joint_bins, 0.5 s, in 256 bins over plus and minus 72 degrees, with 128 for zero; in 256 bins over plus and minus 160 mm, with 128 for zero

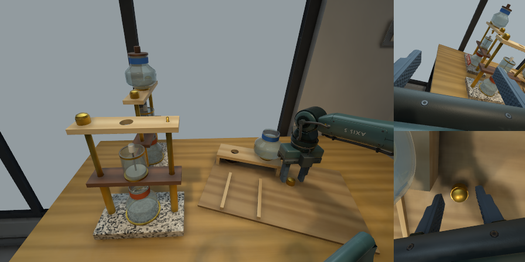R joints 123 87 -131 92 -88 81 29, 382 -536 34, 0 0 -100, -43 -90 0, 48. L joints -1 34 37 142 -99 65 -1, 399 275 269, 84 -54 -7, -52 -84 16, 110. Torso joints 257. Base. Head -28 29. Camera 110 -43 463, 78 -41 -48, -47 -88 0

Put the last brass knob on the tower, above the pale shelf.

126 127 127 127 128 125 128 112 128 128 128 128 128 128 128 255 128 128 128 128 128 128
